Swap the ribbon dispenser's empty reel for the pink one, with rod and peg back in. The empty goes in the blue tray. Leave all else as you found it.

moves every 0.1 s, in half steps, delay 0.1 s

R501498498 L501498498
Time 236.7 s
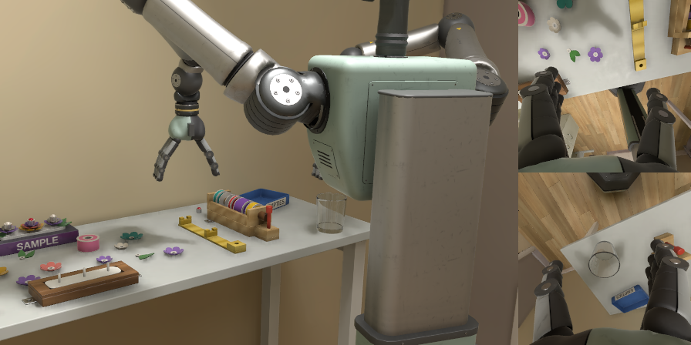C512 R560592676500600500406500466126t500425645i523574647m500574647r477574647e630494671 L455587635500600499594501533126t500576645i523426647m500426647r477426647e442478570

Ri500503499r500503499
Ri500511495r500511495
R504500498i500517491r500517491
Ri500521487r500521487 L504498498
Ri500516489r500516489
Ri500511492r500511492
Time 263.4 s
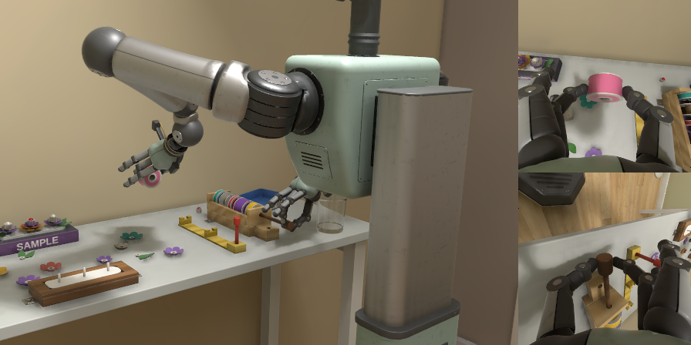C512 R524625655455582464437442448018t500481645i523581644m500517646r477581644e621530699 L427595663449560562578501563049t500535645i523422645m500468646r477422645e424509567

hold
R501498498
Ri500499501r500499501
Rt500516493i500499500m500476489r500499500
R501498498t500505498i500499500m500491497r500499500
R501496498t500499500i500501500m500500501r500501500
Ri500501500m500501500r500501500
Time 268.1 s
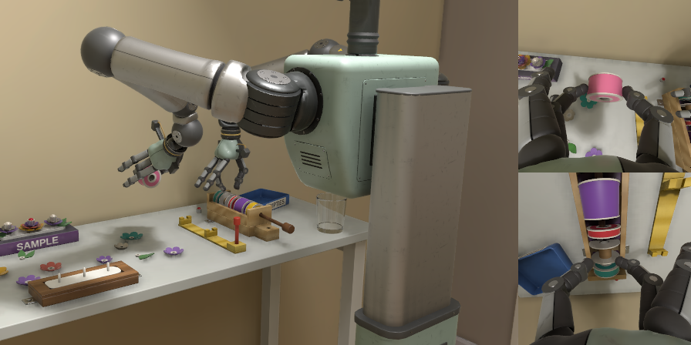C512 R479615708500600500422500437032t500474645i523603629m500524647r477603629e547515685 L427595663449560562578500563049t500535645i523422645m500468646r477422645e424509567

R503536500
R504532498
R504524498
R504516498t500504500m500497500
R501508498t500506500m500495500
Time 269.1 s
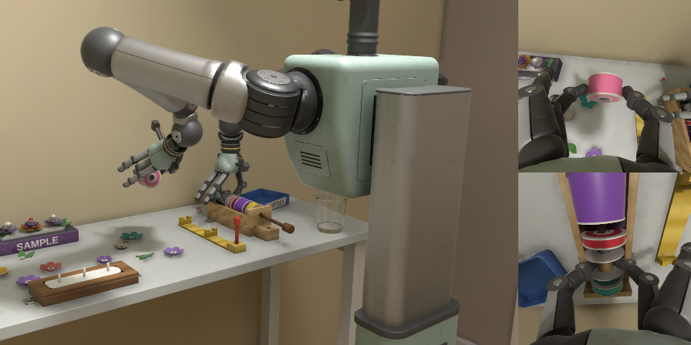C512 R479623708499600500422500437020t500481646i523603629m500519647r477603629e546520686 L427595663449560562578500563049t500535645i523422645m500468646r477422645e424509567

Rt500508496i500494505m500485494r500494505
Rt500510496m500483493
R504500498i500494505r500494505
R505500497t500511496i500494505m500484494r500494505
Ri500494505r500494505
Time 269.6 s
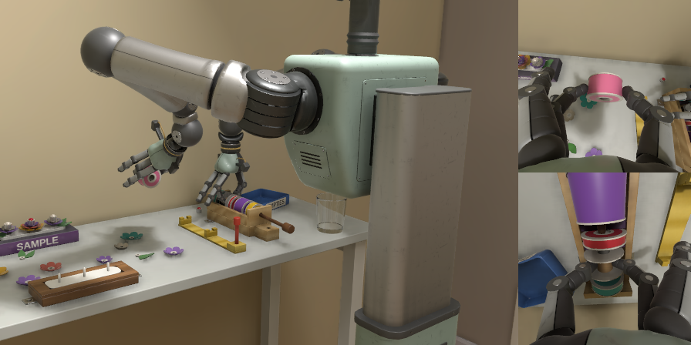C512 R479623708499600500422500437018t500481645i523596635m500517646r477596635e546520686 L427595663449560562578500563049t500535645i523422645m500468646r477422645e424509567

Ri500493505r500493505
hold
hold
Ri500498501r500498501
R504498498i500498501r500498501
R504488498i500497502r500497502
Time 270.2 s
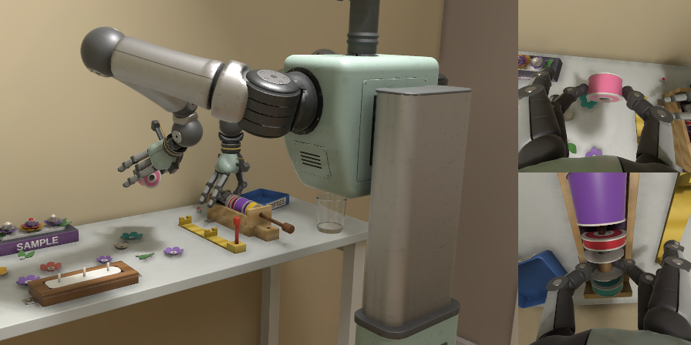C512 R479623707499600500422500437018t500481645i523588641m500517646r477587641e546520686 L427595663450560562578500563049t500535645i523422645m500468646r477422645e424509567

R504476498i500496502r500496502
R503452500
R504430501
R508430506500502500500i500498501r500498501
R512446514499506502500i500497501r500497501
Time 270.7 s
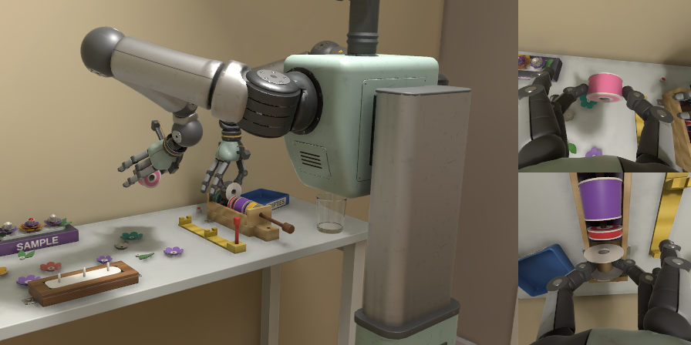C512 R480610708499600500422500437018t500481645i523583643m500517646r477583643e549513686 L427595663449560562578500563049t500535645i523422645m500468646r477422645e424509567

R521470532498512503500
R530488549498516506500e526500516
R542504572497522510500i500497501r500497501e537510524
R551512590496530512500
R558516600494534513500
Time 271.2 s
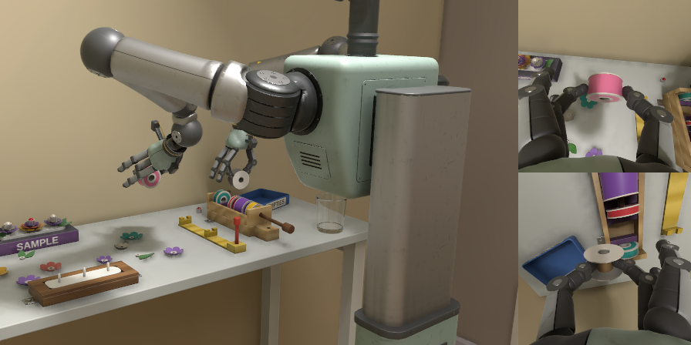C512 R488608724492600498412492453018t500481645i523579645m500517646r477579645e559513692 L427595663450560562578500563049t500535645i523422645m500468646r477422645e424509566

R561518603494534513500
R560518599494532513500
R553520591496530512500
R540528568498524509500
R528536545498518506500
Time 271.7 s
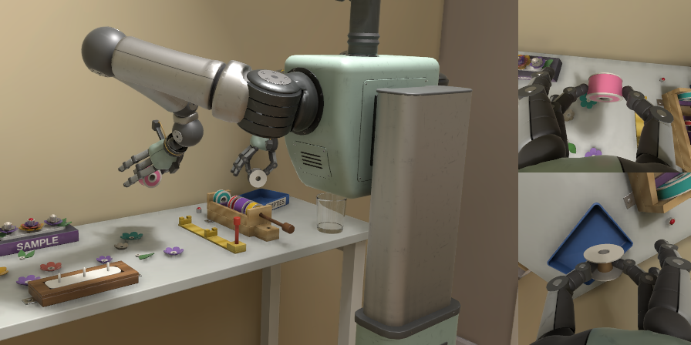C512 R502614750480598497404480480018t500481645i523578645m500517646r477578645e566523697 L427595663449560562578501563049t500535645i523422645m500468646r477422645e424509566

R515534522
R505526507502502501500
R502514497
hold
hold
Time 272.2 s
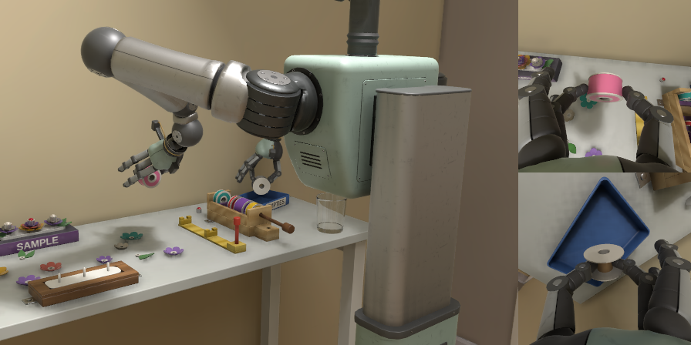C512 R504620754479598497404479484018t500481645i523578645m500517646r477578645e565529696 L427595663449560562578500563049t500535645i523422645m500468646r477422645e424509566

hold
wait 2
R502498494
R501498493
hold
hold
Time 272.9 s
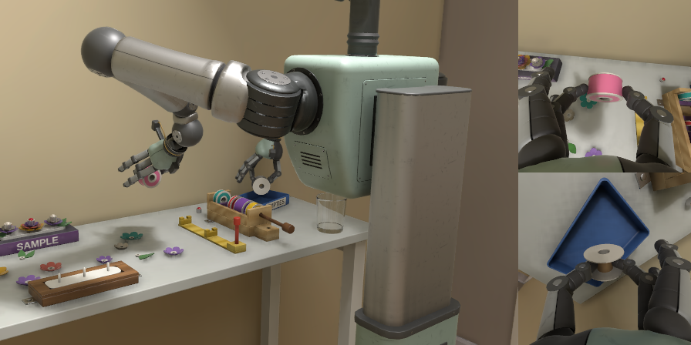C512 R503620753479598497404479484018t500481645i523578645m500517646r477578645e565529696 L427595663449560562578501563049t500535645i523422645m500468646r477422645e424509566

hold
R502506497
R502516497
R504528495
R504536498
R504532498
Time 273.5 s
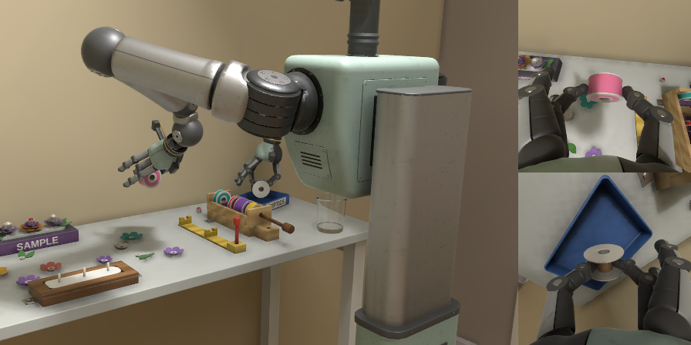C512 R503625753479598497404479484018t500481645i523578645m500517646r477578645e563533696 L427595663449560562578500563049t500535645i523422645m500468646r477422645e424509566

R502522497
R502508497
hold
hold
hold
hold
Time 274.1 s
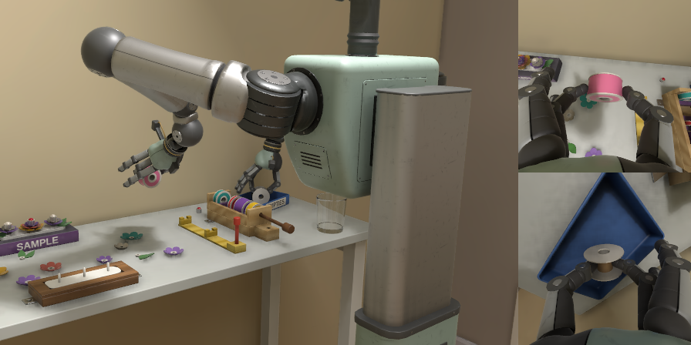C512 R503629754479598497404479484018t500481645i523578645m500517646r477578645e562535695 L427595663449560562578501563049t500535645i523422645m500468646r477422645e424509566

hold
R505498494
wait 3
Rt500505498m500492497
R504500495t500501500m500499500
Rt500499500m500501500
hold
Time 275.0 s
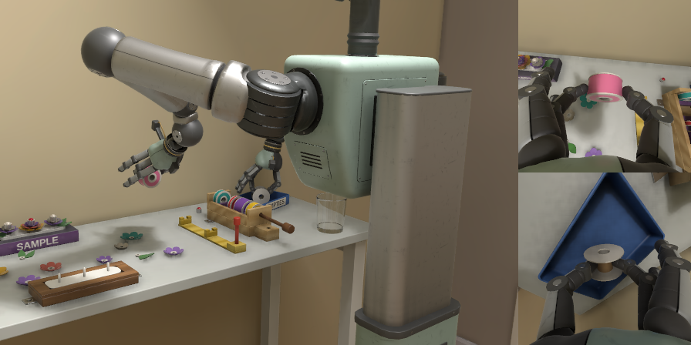C512 R504630754479598497404479484020t500481645i523578645m500518646r477578645e562535695 L427595663449560562578500563049t500535645i523422645m500468646r477422645e424509566

Rt500499500m500500499
Rt500499500m500501500
Rt500494500i500502499m500505500r500502499
Rt500491500i500512494m500508500r500512494
Rt500493500i500517491m500506500r500517491
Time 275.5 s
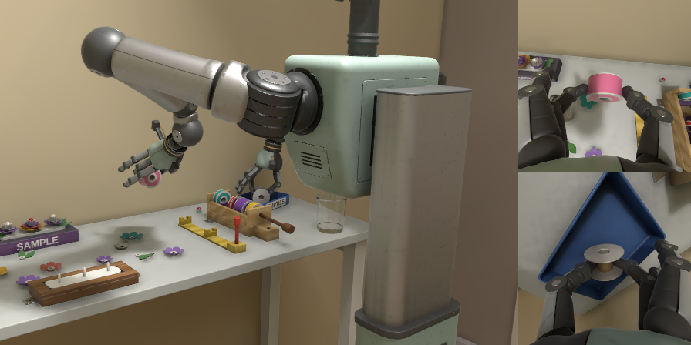C512 R504630754479598497404479484027t500477645i523579644m500522646r477579644e562535695 L427595663449560562578500563049t500535645i523422645m500468646r477422645e424509566

Ri500516490m500504500r500516490
Ri500511492r500511492
Ri500507494r500507494
R502496497i500508493r500508493
R502484497
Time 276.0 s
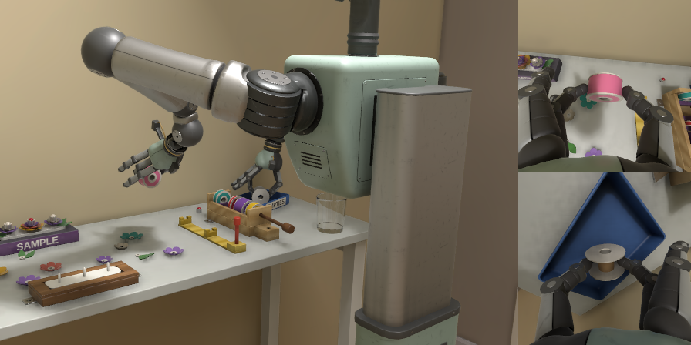C512 R504630754479598497404479484037t500472645i523597634m500527646r477597634e562535695 L427595663449560562578500563049t500535645i523422645m500468646r477422645e424509566

R502470494i500504496r500504496e502480501
R503444492i500504496r500504496
R506424492i500503498r500503498
R508422486499500502500i500502498r500502498
R508430473499498502500i500504497r500504497
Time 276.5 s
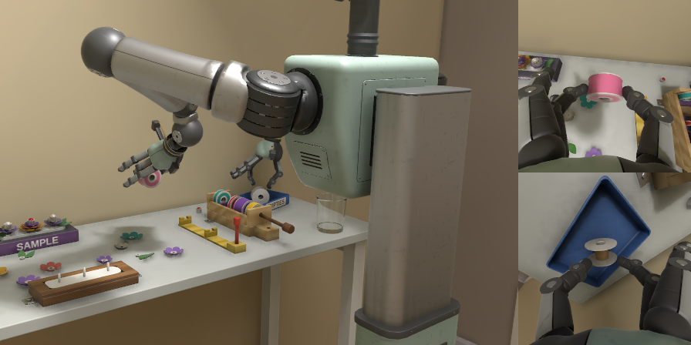C512 R504617753479598497404478484037t500472645i523600631m500527646r477600631e568524697 L427595663449560562578500563049t500535645i523422645m500468646r477422645e424509566

R514450457498494503500i500502498r500502498
R520470439495490506500 L504498501
R529488416495486509500i500501499 L513500506
R531498397496484512500r500503497e605492512 L526500516
R534502384494482513500e600498506 L545500531
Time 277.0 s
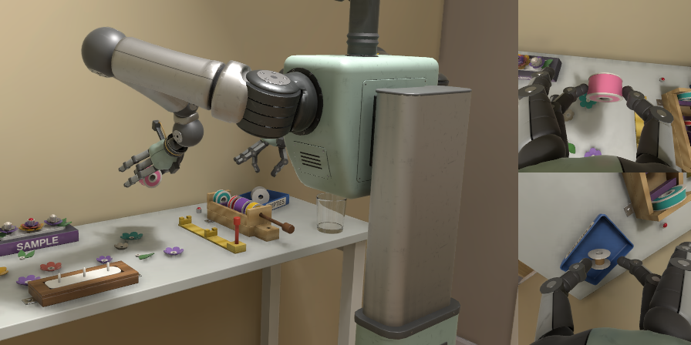C512 R508607737474596493407473476037t500472645i523601631m500527646r477600632e592517701 L428595664449560562578501563049t500535645i523422645m500468646r477422645e425509570

R535502379492482514500 L562502544
R536504381492480514500 L579506558
R536504381492480514500 L590508570
R536504378492480514500e570516489 L599506574e577514612
R533502378492480514500e564514487 L601506573e581514600
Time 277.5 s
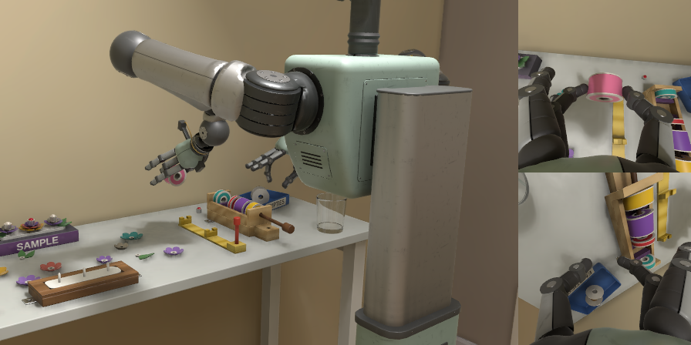C512 R518608705464591482416460463037t500472645i523602630m500527646r477601631e617520700 L448597680449560562578501563049t500535645i523422645m500468646r477422645e440512596

R533502378494480513500e557518486 L598506570e584522590
R532502380494482513500e552520486 L593506566e584526577
R532504383493482512500e545520485 L587508561e581526565
R531506387493482512500e538520487 L578514557501502498500e576524553
R521510407494486511500 L560528543e560530540
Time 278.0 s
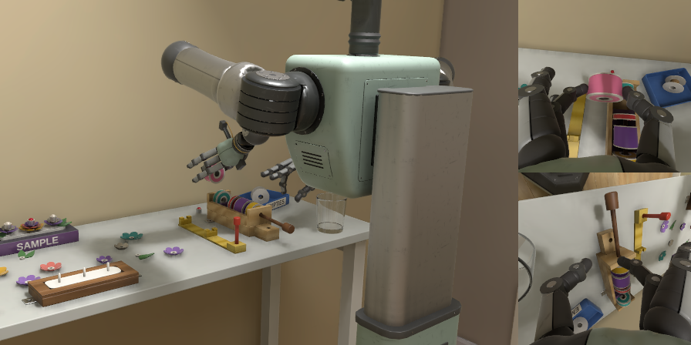C512 R527610673457585471430448452037t500472645i523602630m500527646r477601631e631525695 L474599699449560562578501563049t500535645i523422645m500468646r477422645e462518616

R511518425495488509500 L542542528
R499534443496492505500 L522558515500500500500
R491544460499496502500 L508562506
R489538476 L503548500
R490526487 L501530496
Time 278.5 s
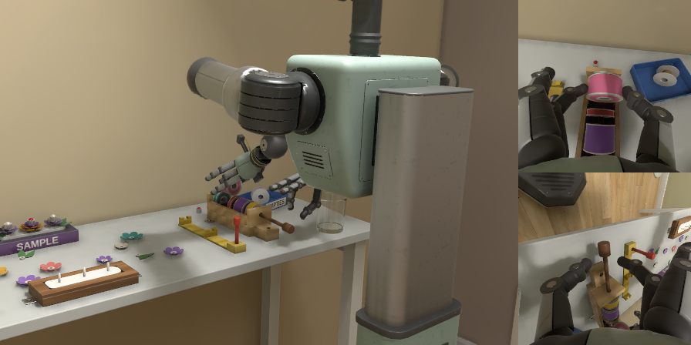C512 R528618657455582465436443448037t500472645i523602630m500527646r477601631e629531696 L482613706449560562578501563049t500535645i523422645m500468646r477422645e470528621

R498512493 L501512496
R501502496
hold
hold
hold
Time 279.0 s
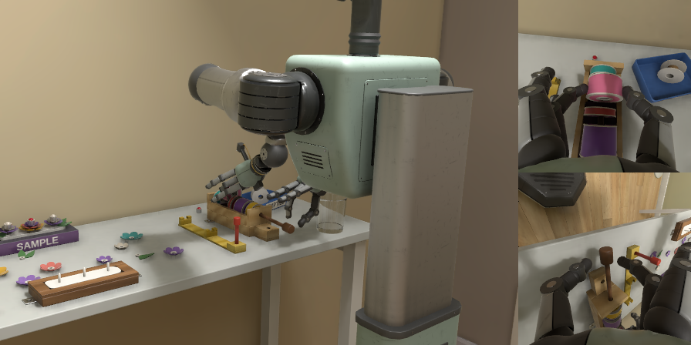C512 R527620656455582465436443448037t500472645i523602630m500527646r477601631e628532697 L482616705450560562578501563049t500535645i523422645m500468646r477422645e471529622

hold
R497498498 L497498495
R496498499 L495496493
hold
L500498497
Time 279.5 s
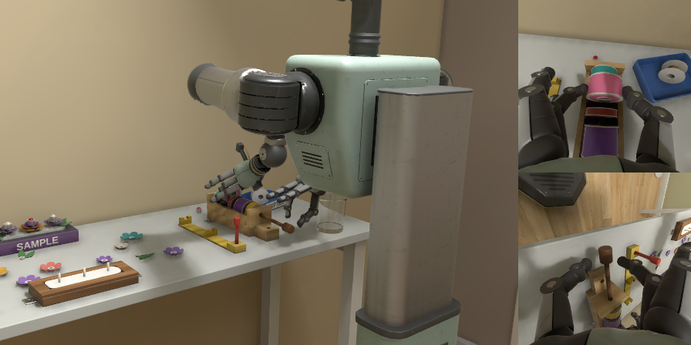C512 R527620657455582465436443448037t500472645i523602630m500527646r477601631e627532697 L481615705450560562578501563049t500535645i523422645m500468646r477422645e470529621

hold
hold
R497504495
R493510492
R489516488
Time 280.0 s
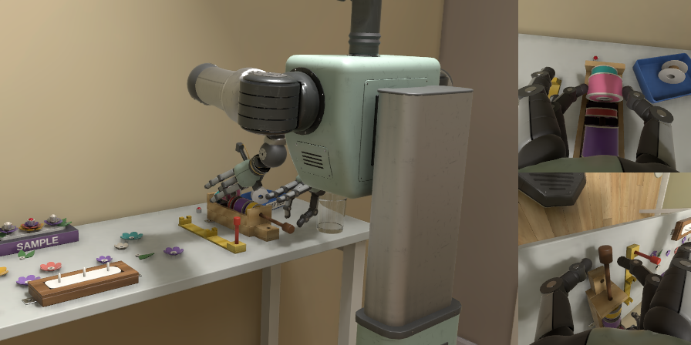C512 R526621656455582465436443448037t500472645i523602630m500527646r477601631e626532697 L481616705450560562578501563049t500535645i523422645m500468646r477422645e470529621

R486522486
R488520486
R493512489t500502500i500501499m500499500r500502498
R496506492499498502500t500505500m500496500
R498502496t500505500
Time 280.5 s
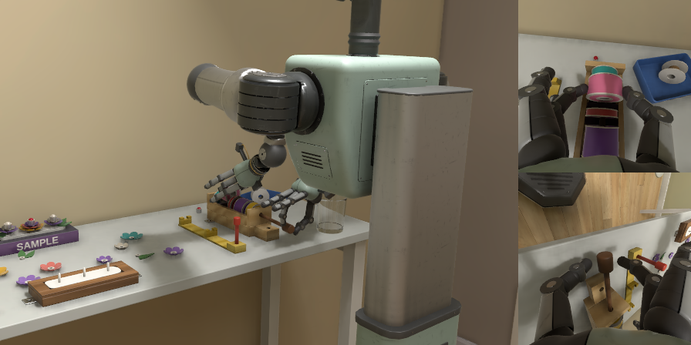C512 R523626654455582464437443448036t500472645i523602630m500527646r477600631e622535699 L481616705450560562578501563049t500535645i523422645m500468646r477422645e470529621

R500500497500500500500t500505500m500496500
Rt500505500m500496500
Rt500505500m500496500
Rt500505500m500496500
Rt500505500m500496500
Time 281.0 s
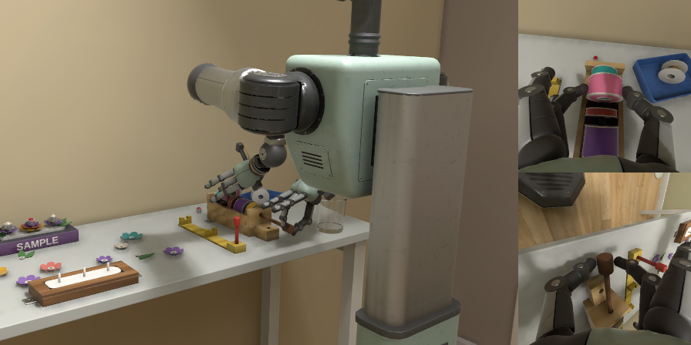C512 R523626654455582464437442448023t500479645i523601631m500521646r477600632e622535699 L481616705450560562578501563049t500535645i523422645m500468646r477422645e470529621

Rt500501500m500498500
Rt500509497i500499500m500486495r500501499 L498502496
Rt500516493i500496503m500474489r500498502 L495510496
Rt500521490i500494505m500469484r500495504 L495518496498500499500
Ri500495504m500471485r500494505 L497524498
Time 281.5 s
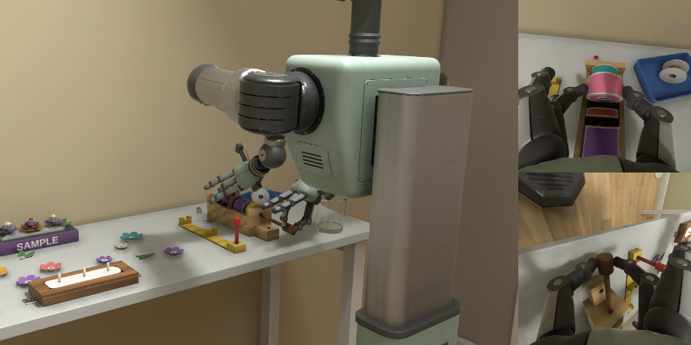C512 R523626654455582464437442448019t500482645i523596635m500518646r477598633e622535699 L481617705450560562578501563049t500535645i523422645m500468646r477422645e470530621

Rt500521491i500496503m500469485r500494505 L500526497
Ri500496502r500494504 L500524497e497526500
Rt500520491i500497502 L500514497e494522498
L501506496
hold
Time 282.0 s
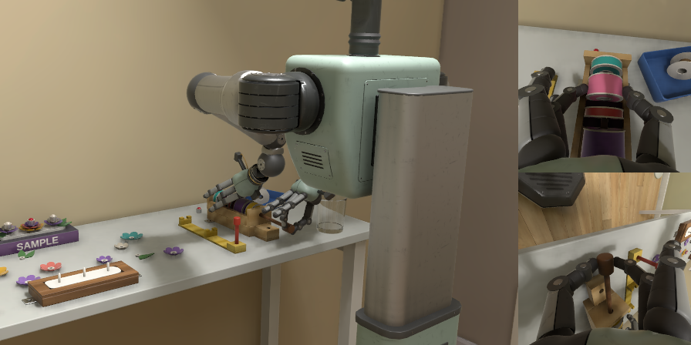C512 R523626654455582464437442448018t500482644i523587641m500518646r477586642e622535699 L480623705450561561578501563049t500535645i523422645m500468646r477422645e470535621

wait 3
L500498497t500489498m500516496
L500500497t500496499m500506499
Lt500501500m500499500
hold
Lt500501500
Lt500501500m500499500
Lt500503500i500498499m500497500r500498499
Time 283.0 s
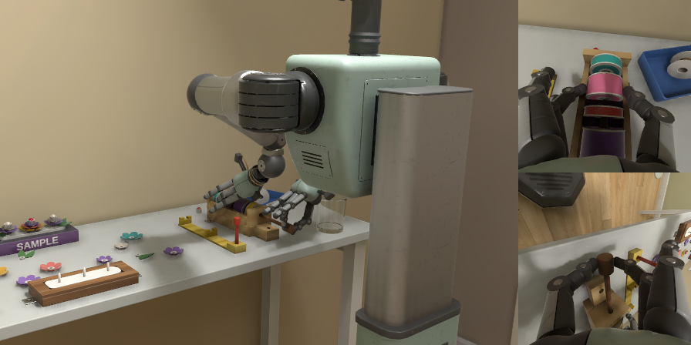C512 R523626654455582464437442448018t500482644i523587641m500518646r477585643e622535699 L481624705450561561578501563054t500537645i523422645m500466646r477422645e470535621

Lt500507500i500491495m500493500r500491495
Lt500508500i500486493m500493500r500486492
Lt500505500i500482489r500486492
Lt500502500i500486491r500488493
L500490497i500490492r500491493
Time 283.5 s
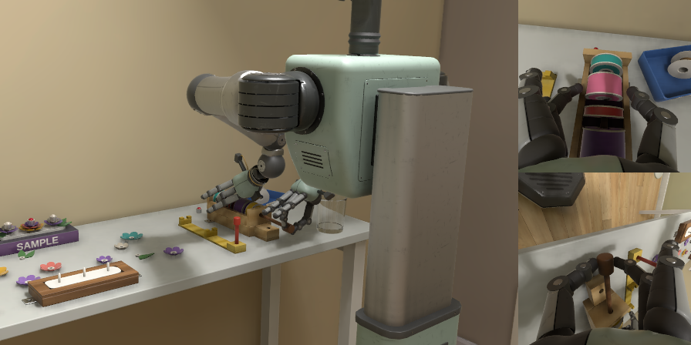C512 R523626654455582464437442448018t500482644i523587641m500518646r477585643e622535699 L481624705450561561578501563067t500544645i523404635m500459646r477406636e470535621

L500478497i500494495r500492493
R496496502 L497460495i500496497r500494495
R491490508 L493444492
R482488519e483490505 L481440482497500498500i500499499
R474492530e477490507 L462448470492500494500
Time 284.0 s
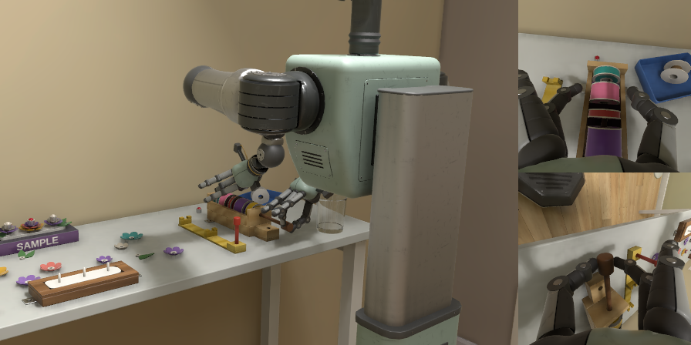C512 R521625657455582464437442448018t500482644i523587641m500518646r477585643e620534699 L479613704451562561578501563068t500544645i523398629m500458646r477398629e466528619

R466496539e470494509 L441456455487500490500
R462498544e467496509 L421454439484500488500
R461498546e465492508 L405450430483500486500
R464498543e465494508 L403448426481500485500
R467498538e469502506 L405446424480500484500
